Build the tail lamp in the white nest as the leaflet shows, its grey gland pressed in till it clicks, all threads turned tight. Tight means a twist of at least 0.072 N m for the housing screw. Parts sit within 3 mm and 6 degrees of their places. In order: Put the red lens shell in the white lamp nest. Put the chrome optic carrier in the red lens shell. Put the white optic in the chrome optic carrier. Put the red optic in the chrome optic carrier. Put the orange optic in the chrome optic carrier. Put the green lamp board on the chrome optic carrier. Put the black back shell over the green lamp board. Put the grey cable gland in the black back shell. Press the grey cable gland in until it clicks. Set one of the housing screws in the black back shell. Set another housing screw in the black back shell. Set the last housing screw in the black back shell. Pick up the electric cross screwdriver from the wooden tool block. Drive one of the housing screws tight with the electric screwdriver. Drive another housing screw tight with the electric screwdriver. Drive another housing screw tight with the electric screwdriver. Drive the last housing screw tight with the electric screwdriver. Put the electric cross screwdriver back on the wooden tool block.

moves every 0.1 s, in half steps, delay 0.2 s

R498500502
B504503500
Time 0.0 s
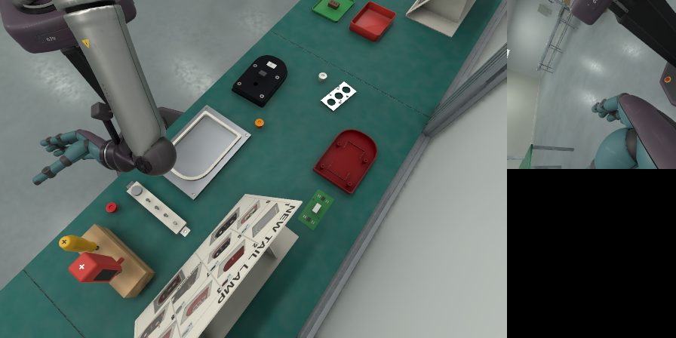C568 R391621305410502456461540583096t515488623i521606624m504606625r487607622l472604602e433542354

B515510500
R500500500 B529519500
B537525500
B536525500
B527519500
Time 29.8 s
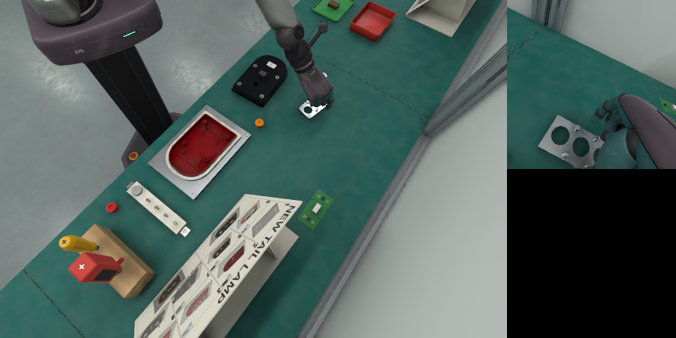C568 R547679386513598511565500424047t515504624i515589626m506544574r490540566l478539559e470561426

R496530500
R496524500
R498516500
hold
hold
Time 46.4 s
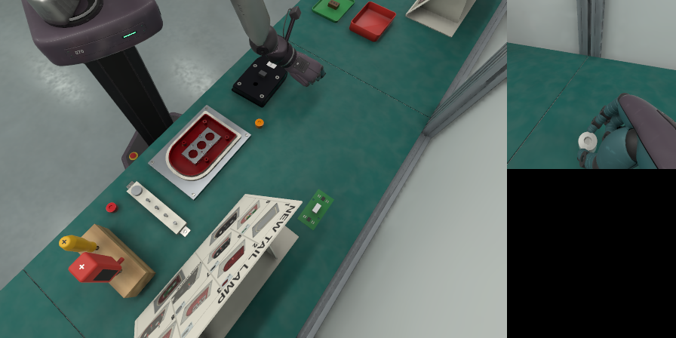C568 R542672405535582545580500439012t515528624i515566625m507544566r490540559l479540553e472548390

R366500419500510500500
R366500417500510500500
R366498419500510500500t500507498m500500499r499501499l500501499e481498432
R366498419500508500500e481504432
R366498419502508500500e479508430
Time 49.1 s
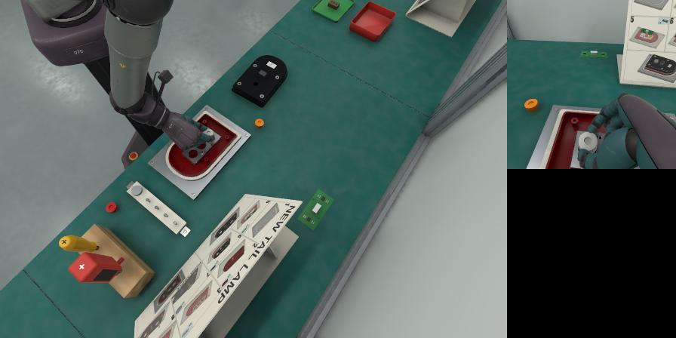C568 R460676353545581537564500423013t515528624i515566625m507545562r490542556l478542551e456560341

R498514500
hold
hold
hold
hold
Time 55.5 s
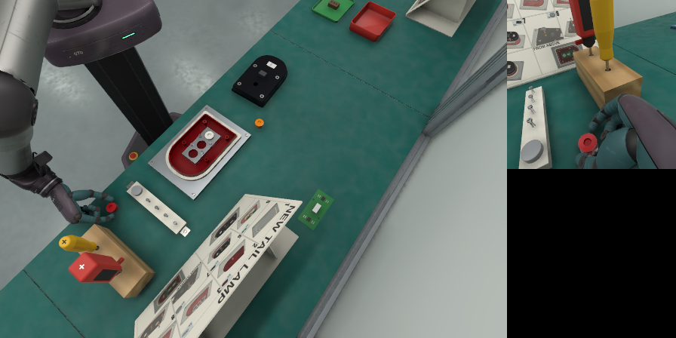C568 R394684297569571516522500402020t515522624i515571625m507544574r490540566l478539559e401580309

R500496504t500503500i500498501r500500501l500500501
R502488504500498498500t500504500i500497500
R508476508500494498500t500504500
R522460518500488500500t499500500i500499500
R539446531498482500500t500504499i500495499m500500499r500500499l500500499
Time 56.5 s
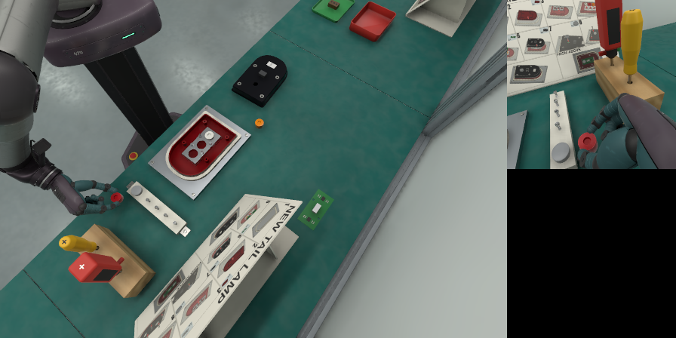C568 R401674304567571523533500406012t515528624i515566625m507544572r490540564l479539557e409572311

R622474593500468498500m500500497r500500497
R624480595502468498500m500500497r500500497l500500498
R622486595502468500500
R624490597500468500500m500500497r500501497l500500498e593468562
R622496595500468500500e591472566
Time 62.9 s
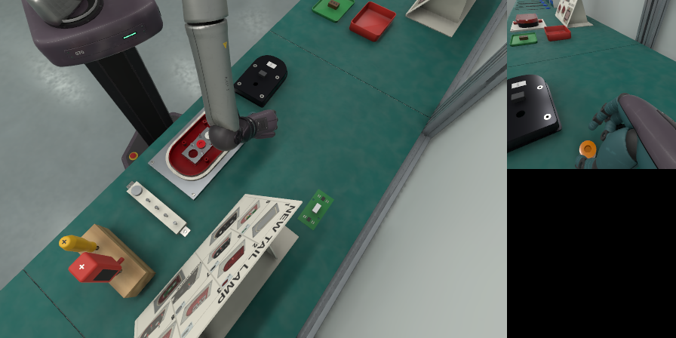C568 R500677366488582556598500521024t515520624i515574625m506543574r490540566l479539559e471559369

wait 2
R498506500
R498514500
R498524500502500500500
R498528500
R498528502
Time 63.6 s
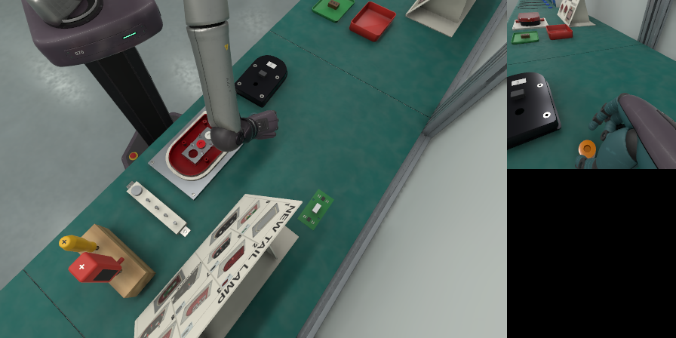C568 R500678366488582556597499522024t515520624i515574625m506543574r490540566l479539559e471561369

R498524502
R498516502
hold
hold
hold
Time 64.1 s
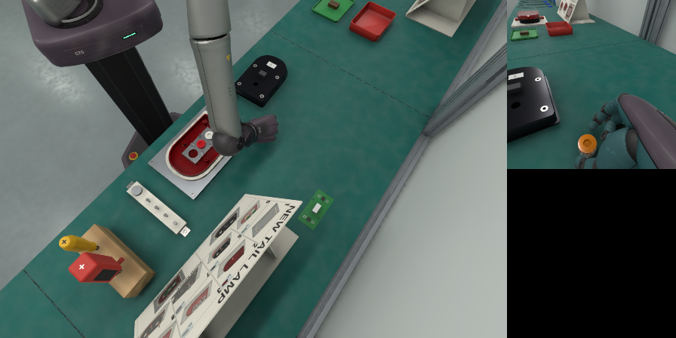C568 R500683366488582556597499522024t515520624i515574625m506543574r490540566l479539559e472565368

hold
Rt500511500i500490500
R496498500t500504500i500497500
Rt500504500i500497500
Rt500504500i500495500
Rt500505499i500494499m500500499
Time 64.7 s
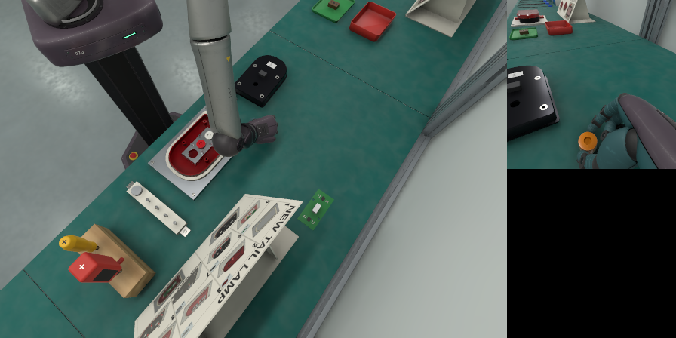C568 R500684366488582556597499522015t515526625i515569625m506543574r490540566l479539559e472566367

Rt500504500i500496500m500501500
Rt500503499i500497499
Rt501508498i501493498m500500498r500501498l500500498
Rt501509498i501491498m500500497r500500497
Ri501491498l501500497
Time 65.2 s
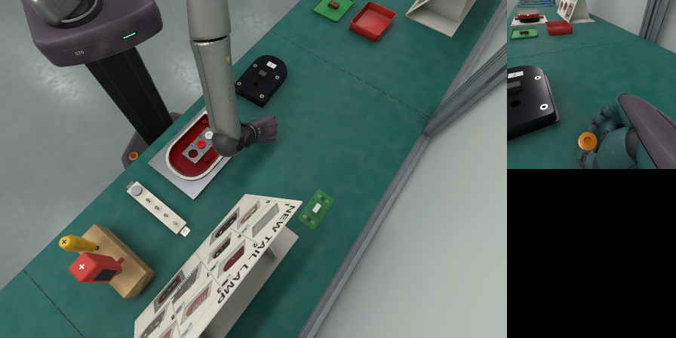C568 R500684366488582556597499522013t515527625i515567626m506544574r490540566l479539559e472566367

Rm500500497r500500497
Rm500500497r500500497l501501498
R498494500500498500500t501509498m500500497l500500498
R498490500500494500500m500500497r500500497l500500498
R498480500500486500500
R494470498500476500500m500500497r500501497l500501498
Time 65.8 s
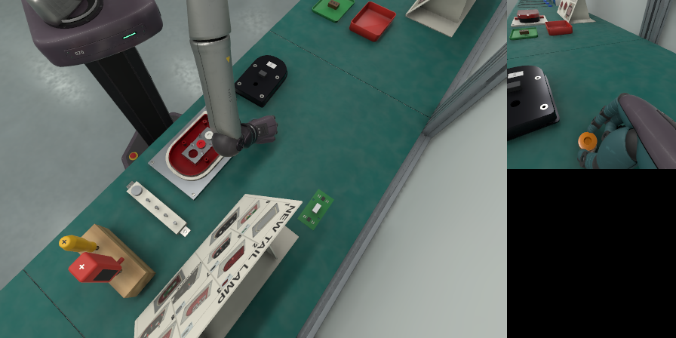C568 R500683366487582556597499523012t515528624i515566625m506544568r490540561l479540555e472565367

R486460494500466500500
R476456490500456500500m500500497l500501498
R468454483500450500500
R460456479500446500500m500501498r499501499l500501498
R454460477500444500500
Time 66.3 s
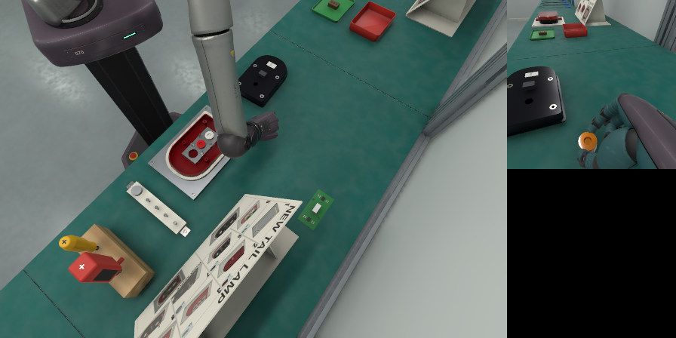C568 R498678365479582553593499538012t515528624i515566625m506544565r490541558l479540553e472564369

R449464475500444500500
R445470475500444502500r500502499
R443476473500446502500
R441482473500446502500
R441484473500446500500
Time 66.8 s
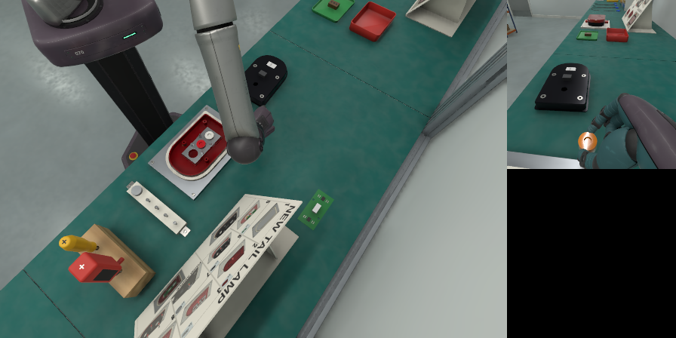C568 R490671361461582542573499568013t515528624i515566625m506545563r490542556l478541551e472563369

R441486473500444500500
R441486473500444500500
R439486473500444500500
R439488473500444502500
R437490471500446502500
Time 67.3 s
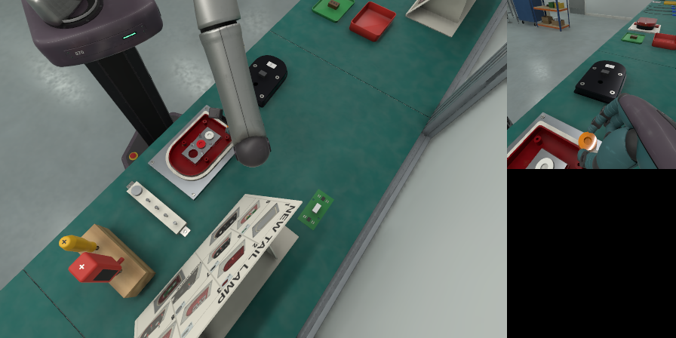C568 R477668354448582524541500591013t515528624i515566625m506545563r490543556l478541551e473564371

R437492473500444502500
R437494473500446500500
R437496473500444500500
R437498473500444500500
R437498473500444500500
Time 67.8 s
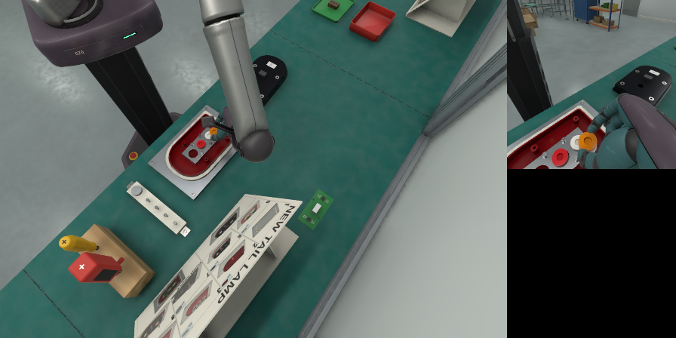C568 R466667348443582505509500600013t515528624i515566625m506545563r490543556l478541551e474564375

R437500473500444502500
R441504475500446502500
R448514481500446502500e511516558
R460526487500446500500e513532570
R472536493500446500500e514550580
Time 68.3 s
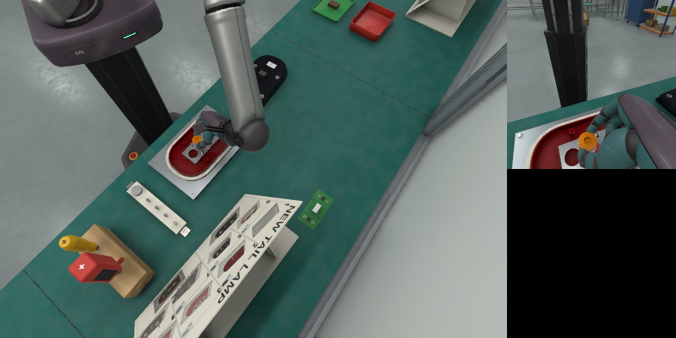C568 R454667341445582483469500595013t515528624i515566625m506545563r490543556l478541551e475564384

R484540498500450500500e512558580
R490536500500458500500e506550574
R494528502500470500500t500509498
R496518502500480500500
hold
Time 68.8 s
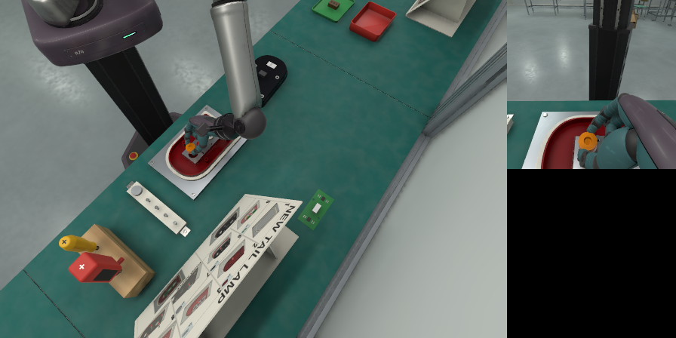C568 R450673339453582467442499582013t515528624i515566625m506545563r490543556l478541551e477572396

hold
hold
hold
hold
R498502500
R498504500
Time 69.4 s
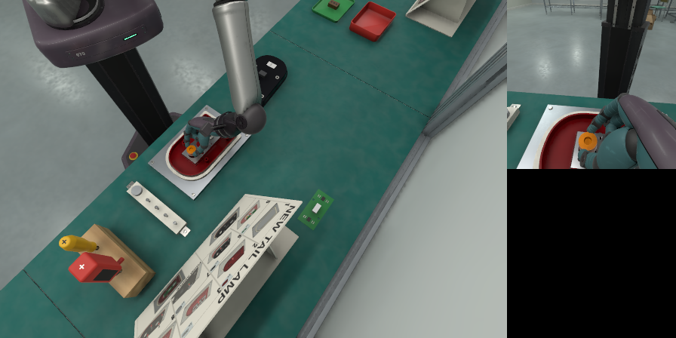C568 R450675339456582463435499576013t514528624i515566625m506545563r490543556l478541551e477574400

R498510498
R498514500
R498518500
R498516500500500500500
R498514500
hold
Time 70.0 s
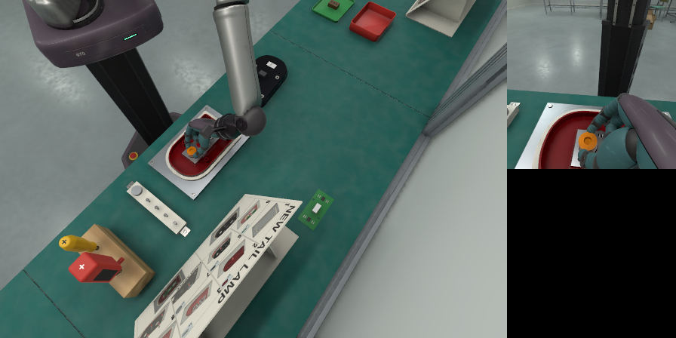C568 R450678339456582463435499576013t514528624i515566625m506545563r490543556l478541551e478577399

hold
hold
hold
hold
hold
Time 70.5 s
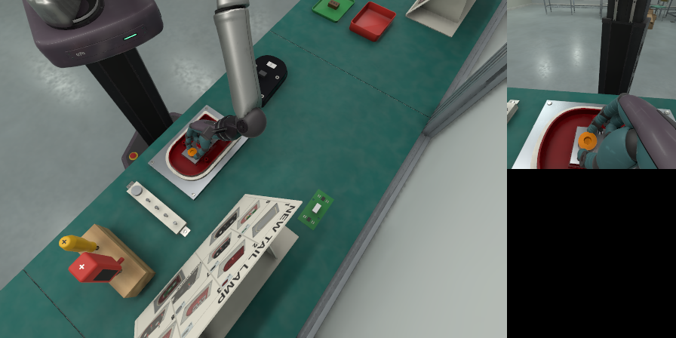C568 R450679339456582463435499576013t516528624i515566625m506545563r490543556l478541551e478577399

hold
Rt499504499i501496499
Rt499500500i500499500
Rt500498500i500502500
Rt500495500i500504500
Rt500492500i500507500m500499503r500499502l500499501
Rt499491500i500508500m500499507r500497503l501498505
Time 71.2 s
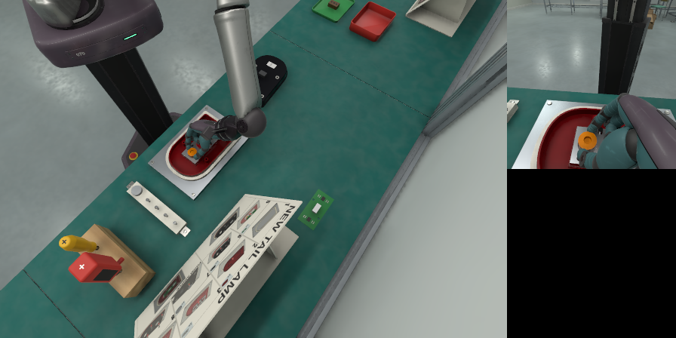C568 R450679339456582463435499576015t516527624i515568625m506545563r490543556l478541551e478577399

Rt498492500i500507500m500498507r500499505l500499504
Rt498494500i500505500m500499507r500499503l501498504
R498498502t499499500m500500505r500501504l500499504
R498492502t500502500i500501500r500499505l501499504
R502484500500502500500i500498500r500499505l500501503
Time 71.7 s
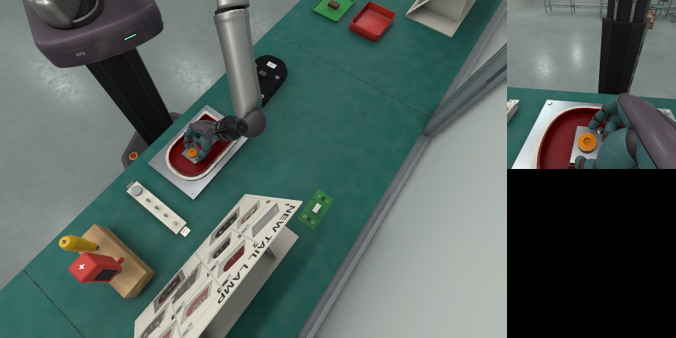C568 R450679339455582463435499576027t515518624i515576625m506543570r490541560l478540555e478578398

R506478500502508500500i500497500m500500501l501500502
R516474498502516498500l500500501
R526474497502524496500
R538478493504532494500
R550484491504540492500
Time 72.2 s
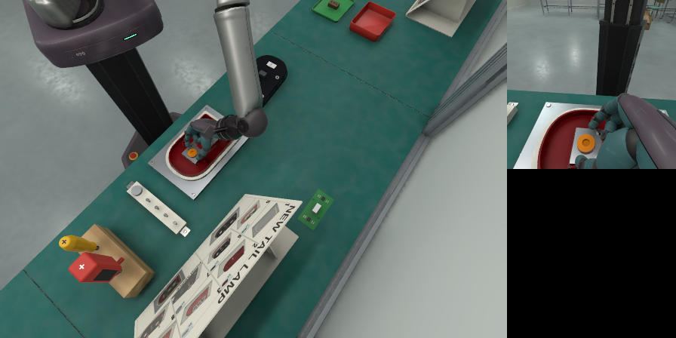C568 R451677339454582465438498578025t515519624i515575625m506543574r490540566l479539559e478576398

R556490487504548490500
R560496487504552488500
R562498485504554488500
R562500485504554488500
R562500485502554488500
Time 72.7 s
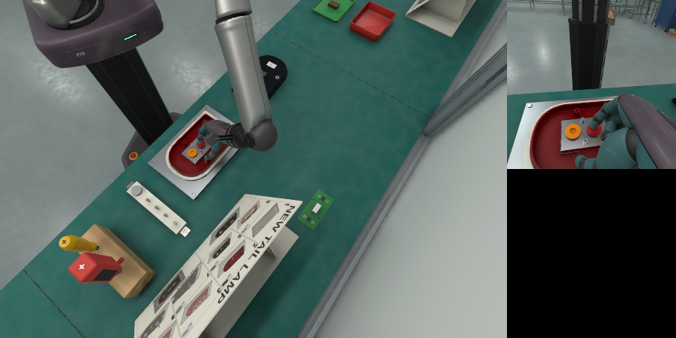C568 R460674338451585479460499592025t515519624i515574625m506543574r490540566l478539560e477574386

R562500485502554488500
R560498485500554488500
R560498487500554488500
R560498487500554488500
R562500487498554486500
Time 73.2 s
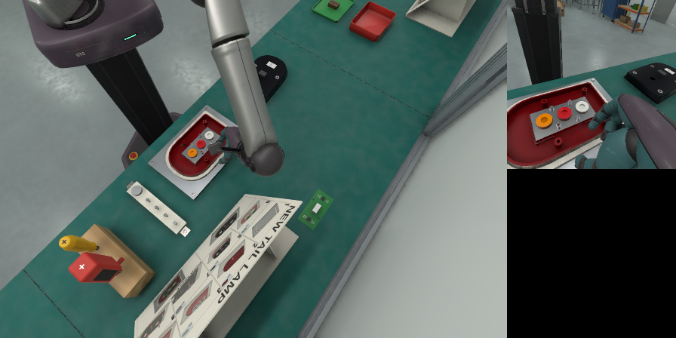C568 R473674336454589498495499600025t515519624i515574625m506543574r490540566l478539560e474575371

R560500485498554488500
R560500487496554488500
R560498487496554488500
R558498485494554488500
R558498483494554488500
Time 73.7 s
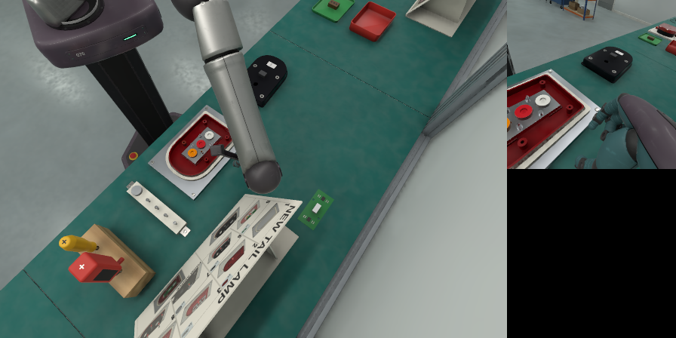C568 R485675334462592513530499595025t515519624i515574625m506543574r490540566l478539560e471575363

R556500479494554490500
R557498475492554490500
R555498471492554490500
R553498469490554490500
R551500469490554492500
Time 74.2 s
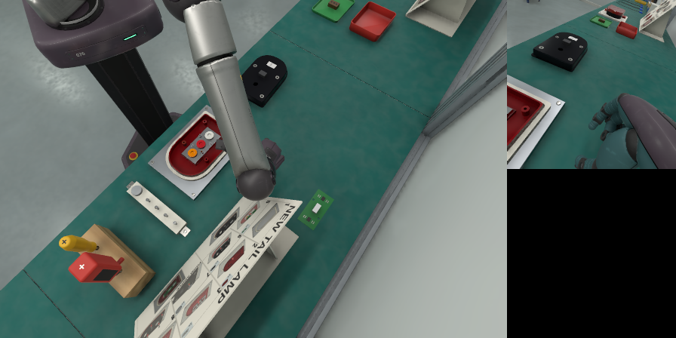C568 R497675331475594521562499579025t515519624i515574625m506543574r490540566l478539560e469572359

R553500469490554492500
R553500469490554494500
R553498469490554494500
R553498469490552494500
R553500471488554496500
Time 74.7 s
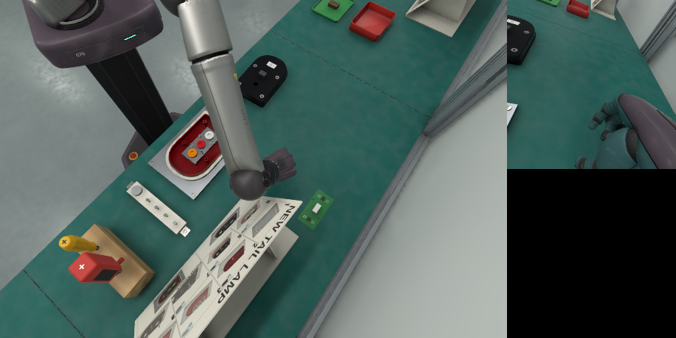C568 R509675325487597522585500552025t515519624i515574625m506543574r490540566l478539560e468569358

R553500471488554496500
R553498469488554498500
R551498467488554498500
R549498465488554498500
R545500461488554500500
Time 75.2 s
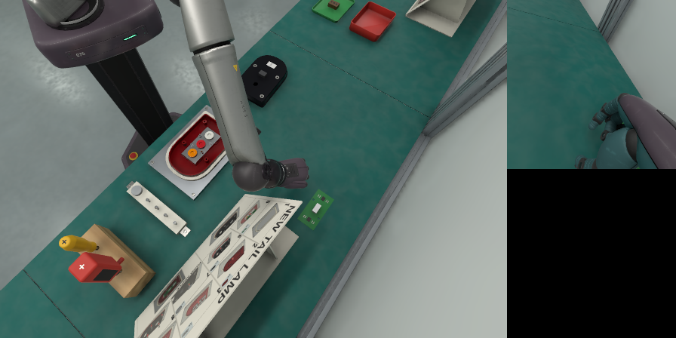C568 R521676318497598517599500515025t515519624i515574625m506543574r490540566l478539560e470566362

R543500459488554500500
R539500453486554502500
R539498451486554502500
R537498451488552504500
R537500451488552504500
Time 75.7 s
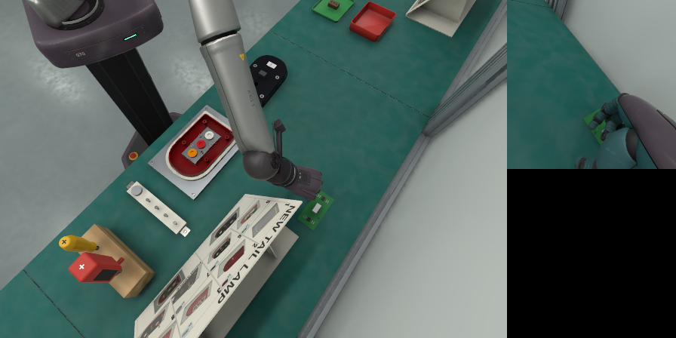C568 R529676311502599511599500483025t515519624i515574625m506543574r490540566l478539560e471566365

R535502453490550504500
R533506457490546504500
R527508465492538502500
R521508474492530502500
R512508482494520500500
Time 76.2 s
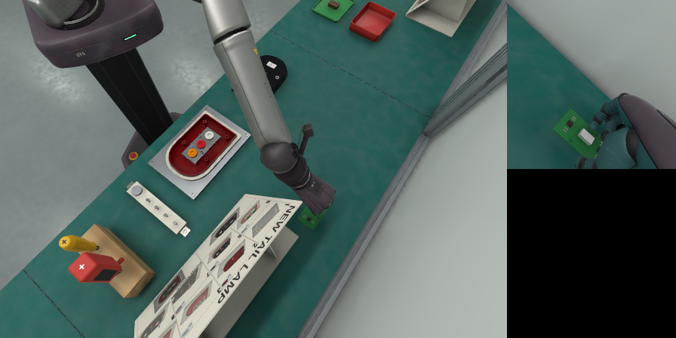C568 R536677301501600503587501451025t515519624i515574625m506543574r490540566l478539560e473572370

R506508490496512500500
hold
hold
hold
hold
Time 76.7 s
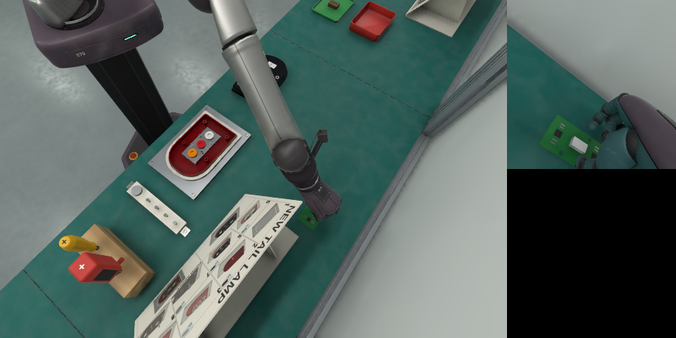C568 R540679297500600500579500439025t515519624i515574625m506543574r490540566l478539560e475578373

hold
R498502500t500504500i500495500
R498510500
R498520500t500504500i500495500
R498528500500500502500t500501500i500499500
R496528502t500507499i500493499m500500499r500500499l501500499
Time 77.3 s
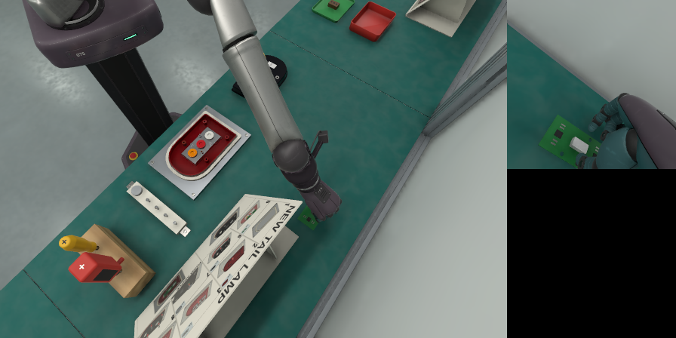C568 R540680297500600500579500439019t515522624i515570625m506543574r490540566l478539560e475579373

R496522502t500502500i500499500m500501500r500500501l501500500
R496512502t500506499i500493499m500500499r500500499l500500499
R496506500t500499500i500502500m500500501r500500501l500500501
hold
hold
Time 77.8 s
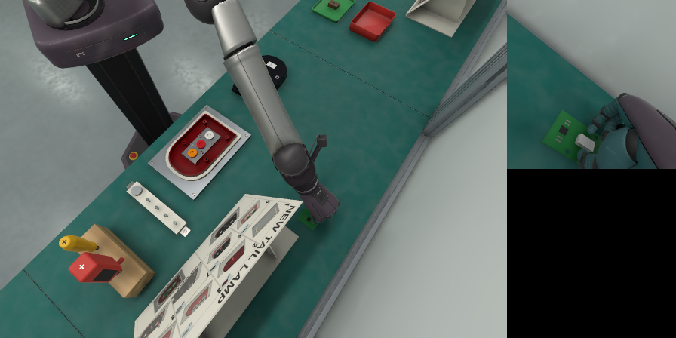C568 R540684297499600500579500439012t515528624i516565625m506544573r490540566l479539559e474583372

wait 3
R498498502
Rt500503500i500497500
hold
Rt500503500
Rt500503500i500497500
Ri500497500
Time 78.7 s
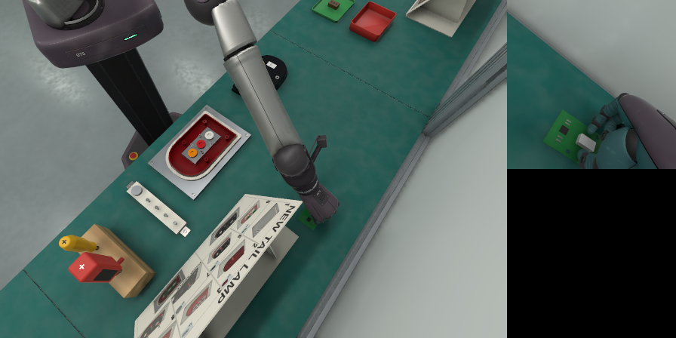C568 R540685297499600500579500439011t515529624i516565625m506543574r490540567l479539560e474584372

Rt500503500i500497500
Ri500496500
Rt500503500
Ri500496500
Rt499503500i500496500
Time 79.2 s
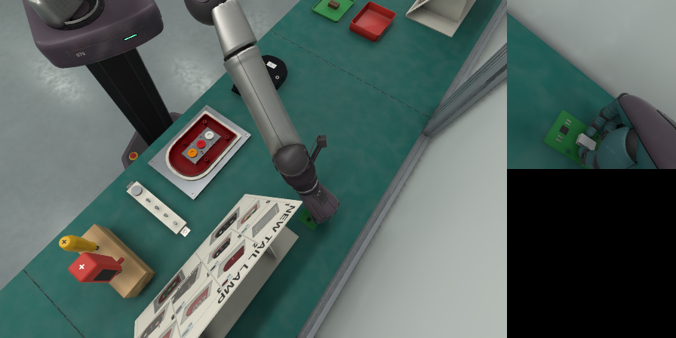C568 R540685297499600500579500439005t515532624i516561625m506543574r490540567l479539560e474584372

Rt500499500i500499500
Rt500506499i501494498m500500499r500500498l500501499
Rt501512496i502488495m500500497r500500497l501500497
Rt502516494i503485494
Rm500500497r500500497l501500497
Rt501516495i502486495m500500497r500500497l501500497
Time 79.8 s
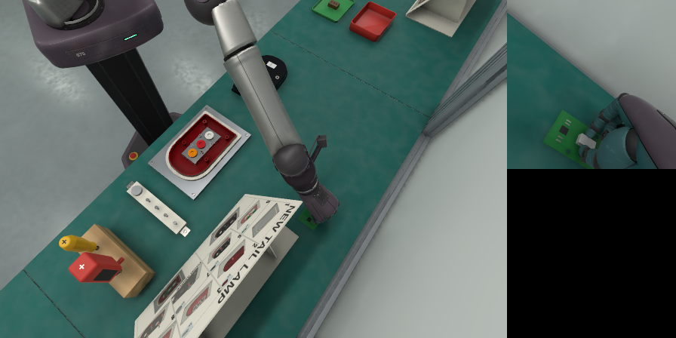C568 R540685297499600500579500439003t515533624i516558625m506544574r490540565l479539559e474584372

Rm500500497r500500497
Rt502515495m500500497r500500497l500500498
R496492500i503485494m500500497r500500497l500500498
R496486500
R494476504m500500497r500501497l500501498
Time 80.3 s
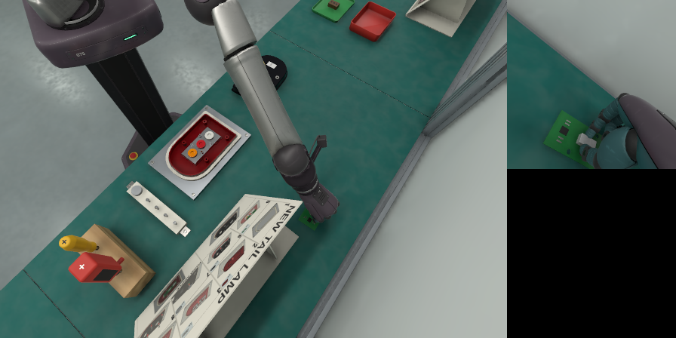C568 R540685297499600500579500439001t515535624i516558625m507544569r490540561l479539555e474584372

R492464508
R480456518m500500497
R463454535
R439460557t502515495m500501498r499501499l500501499
R416470580e497398552
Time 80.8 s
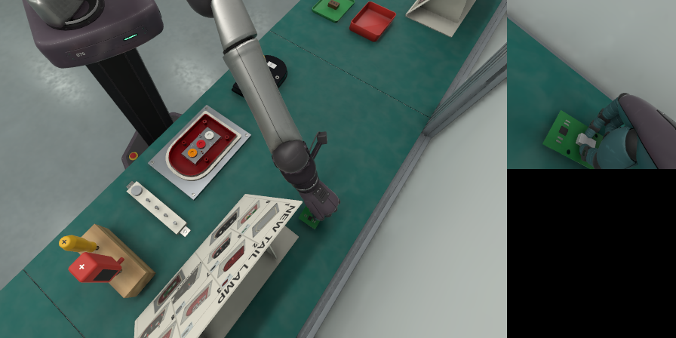C568 R539679298500600500579500439001t515535624i517558625m507544564r491541557l479540552e475576375

R400482600e498412574
R390488610r500502499l500501499e502438600
R384492612e504464618
R382490610e499476626
R380488602e496488622
